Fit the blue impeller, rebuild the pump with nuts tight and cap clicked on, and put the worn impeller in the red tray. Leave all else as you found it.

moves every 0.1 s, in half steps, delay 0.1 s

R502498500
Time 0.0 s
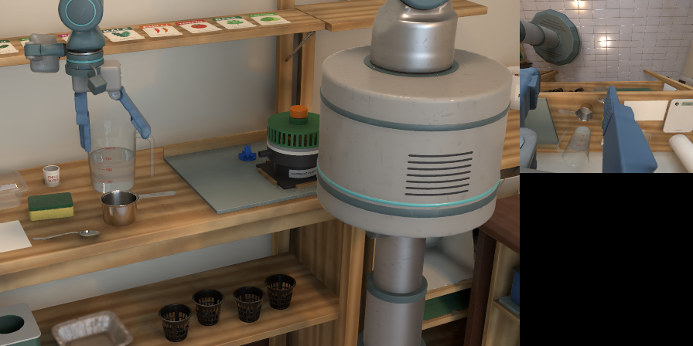C524 R424650613500600500401501485090e486515621

B496500500
B485500500
B471500500
B457500499
B447500499
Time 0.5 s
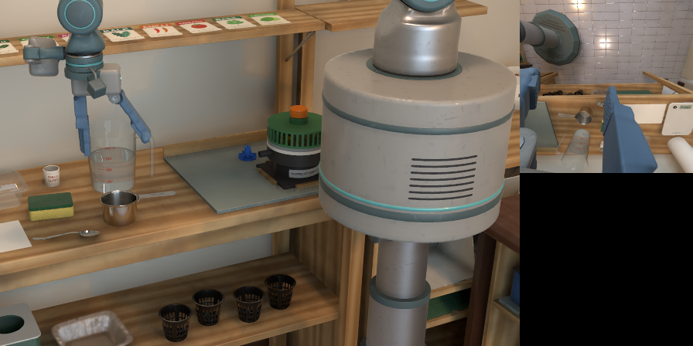C524 R425651605501600500401501485090e487515616

B440500499
B438500500
B441500500
B447500499
B456500499
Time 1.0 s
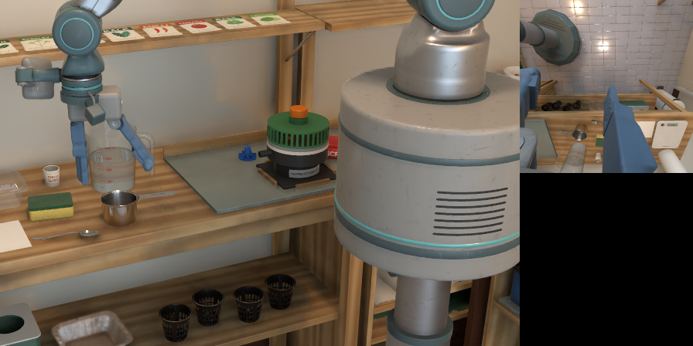C524 R430650574501600501401501485090e492515586

B469500500
B484500500
hold
hold
hold
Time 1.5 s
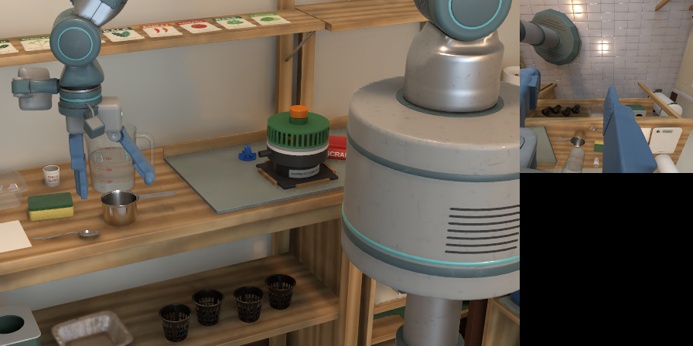C524 R431651564501600500401501485090e494515573

hold
hold
hold
hold
hold
R502502500
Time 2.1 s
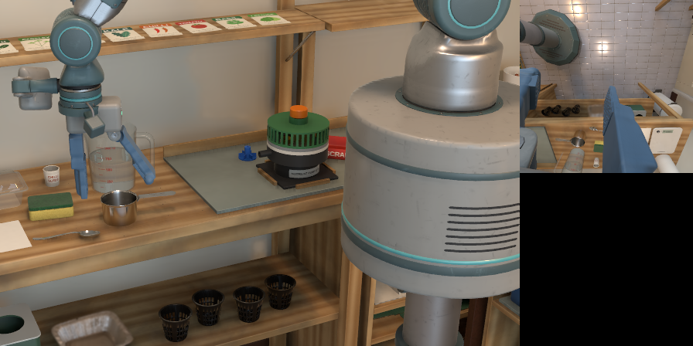C524 R431651564501600500401501485090e494515573

R502514498e496522499
R502528498e498536500
R504542499e496548499
R502550500e492552499
R502548500e492550499
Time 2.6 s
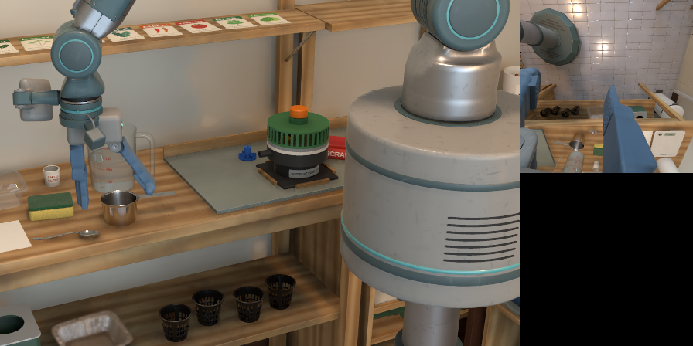C524 R431657564501600500401501485090e493521573

R502538500e496544499
R502534500e498542500
R504534501e500542500
R502538498e498546500
R502538498e498546500
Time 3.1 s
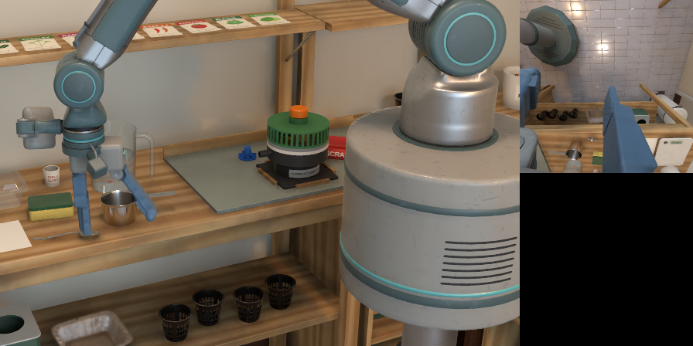C524 R431668564501600500401501485090e493532573

R502540498e496548499
R502538500e498546500
R502540500e498548500
R502536500e500546500
R502526500e502538500
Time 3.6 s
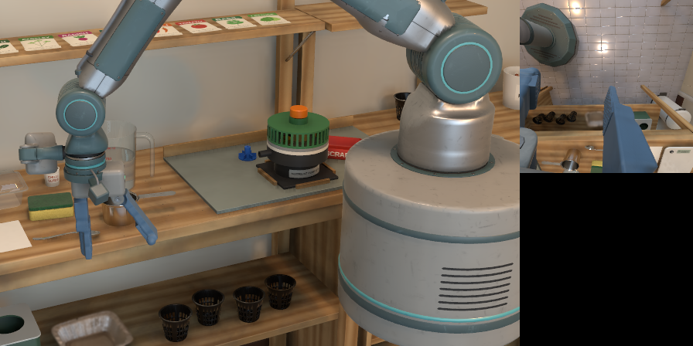C524 R431679564501600500401501485090e493543573

R502510498
hold
hold
R502500500
hold
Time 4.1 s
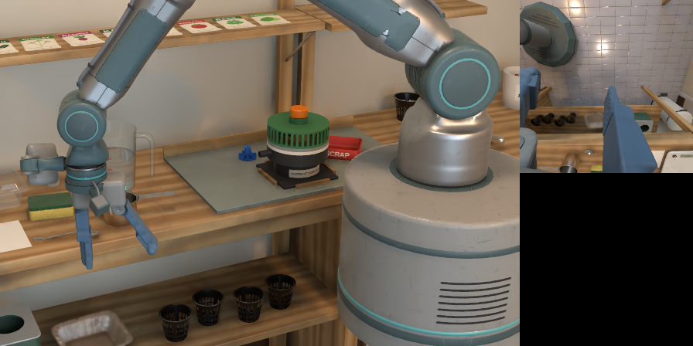C524 R431683564501600500401501485090e494547573

hold
E514502
E541507
E576513
E606519
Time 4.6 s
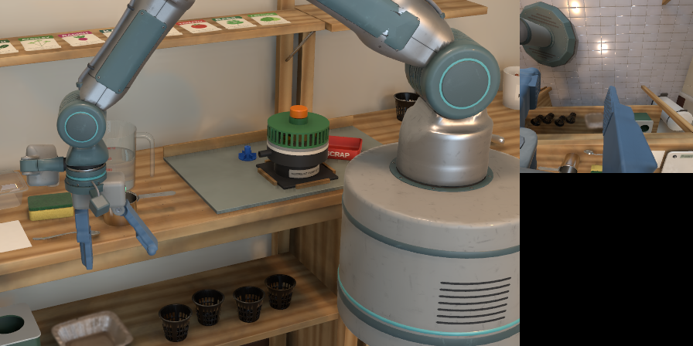C524 R431683564501600500401501485090e494547573

E622521
E620521
E601518
E567512
hold
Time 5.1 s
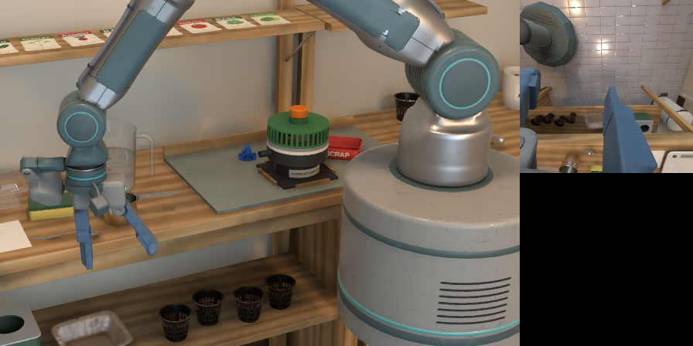C524 R431683564501600500401501485090e494547573

hold
hold
hold
hold
hold
R508496511
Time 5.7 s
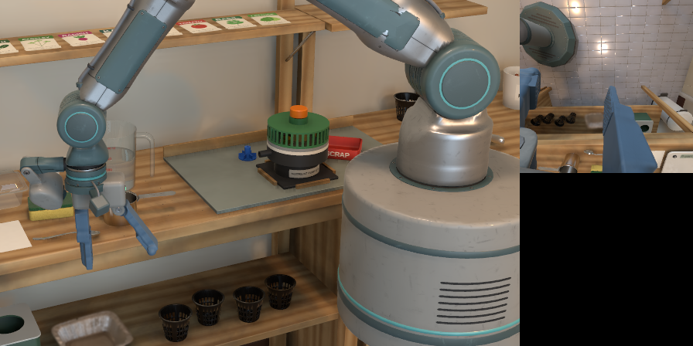C524 R431683564501600500401501485090e494547573

R514494526500498500500
R526490551
R535488571500496500500
R544486588500494500500
R546486597500494500500
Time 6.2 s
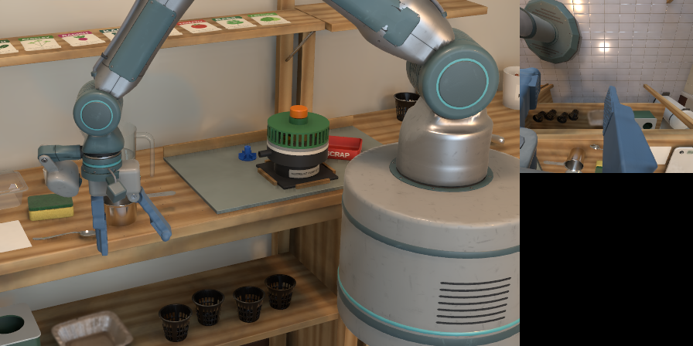C524 R436682574501600500401501483090e496543578

R548486601502496500500
R548486599502494500465
R548484597
R548484598500494498500
R548484599502494498500
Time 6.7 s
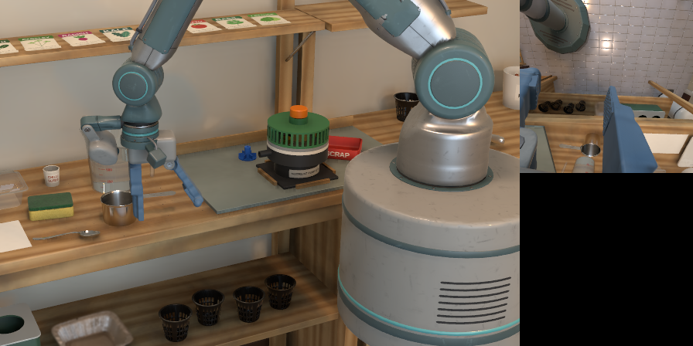C524 R449678602500600500402500478084e502536594

R549484598502494500500
R548484597502494500500
R549484597502494499500
R548484598502494499500
R549486599
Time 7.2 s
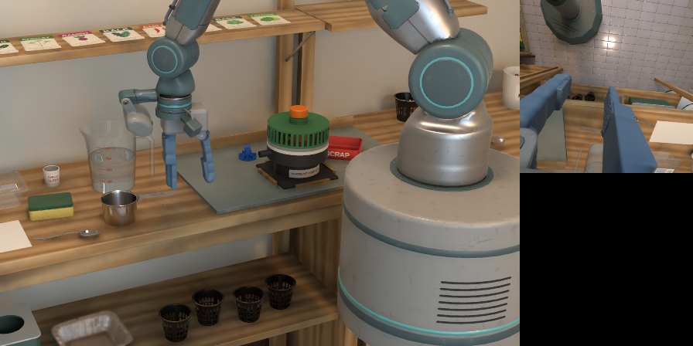C524 R462674628500600500404500472055e510531609

R548484600502496499500
R548484598502494499500
R547484598502494501500
R548484598500494500500
R549484599501494498500
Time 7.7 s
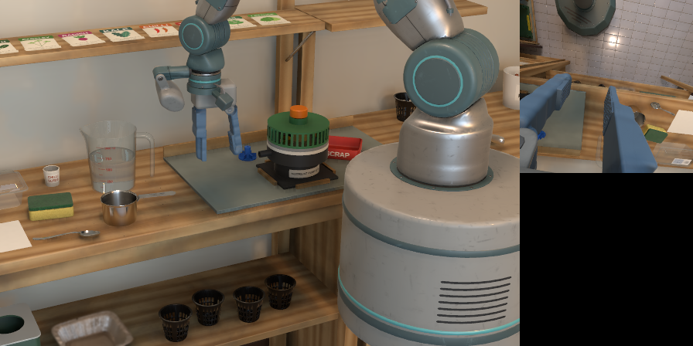C524 R474671655500600500405499468055e519529623

R549484597503494499500
R547484598503494499500
R549484597
R548486598502496501500
R547484598502494501500
